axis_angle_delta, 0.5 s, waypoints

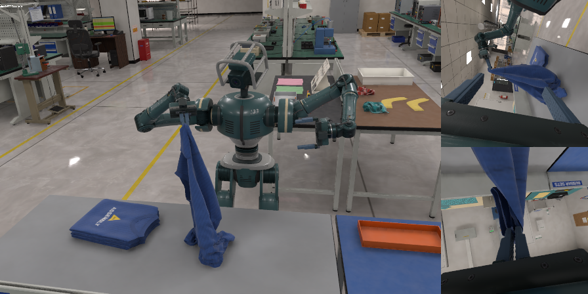R 517 -175 1339, 84 31 -44, -34 94 0, 5. L 328 276 1239, 11 -99 -11, 0 11 -99, 110. Base. Camera 1876 243 1875, -89 -18 -41, -18 98 -4

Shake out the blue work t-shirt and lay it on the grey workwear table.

right position: -1.2 0.7 10.8; rotation: 0.31 -0.93 -0.18 9.2; gripper: 0.7
left position: 0.0 0.0 0.0
base: 0.0 0.0 0.0
